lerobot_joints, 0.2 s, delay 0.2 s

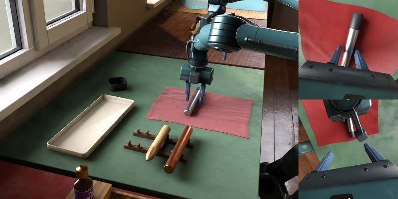R joints 99 48 -95 107 102 -79 -32, 445 -159 932, 1 21 -98, 100 -1 1, 94. L joints 96 0 -117 75 102 -66 -20, 471 -41 800, 1 0 -100, -100 2 -1, 40. Torso joints 329. Base. Camera 279 1093 1380, 27 -85 -46, -95 -32 2
{"right_j1.pos": 98.9, "right_j2.pos": 48.3, "right_j3.pos": -95.4, "right_j4.pos": 107.0, "right_j5.pos": 101.8, "right_j6.pos": -79.1, "right_j7.pos": -31.7, "right_grip.pos": 85, "left_j1.pos": 95.7, "left_j2.pos": 0.4, "left_j3.pos": -116.6, "left_j4.pos": 75.4, "left_j5.pos": 102.5, "left_j6.pos": -66.1, "left_j7.pos": -19.8, "left_grip.pos": 37, "t1.pos": 329.0, "forward.pos": 0.0, "left.pos": 0.0, "turn_left.pos": 0.0}

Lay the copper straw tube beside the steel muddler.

{"right_j1.pos": 98.8, "right_j2.pos": 48.2, "right_j3.pos": -95.5, "right_j4.pos": 107.0, "right_j5.pos": 101.8, "right_j6.pos": -79.1, "right_j7.pos": -31.7, "right_grip.pos": 85, "left_j1.pos": 101.4, "left_j2.pos": 6.6, "left_j3.pos": -115.3, "left_j4.pos": 82.5, "left_j5.pos": 105.1, "left_j6.pos": -68.5, "left_j7.pos": -20.4, "left_grip.pos": 40, "t1.pos": 329.5, "forward.pos": 0.0, "left.pos": 0.0, "turn_left.pos": 0.0}
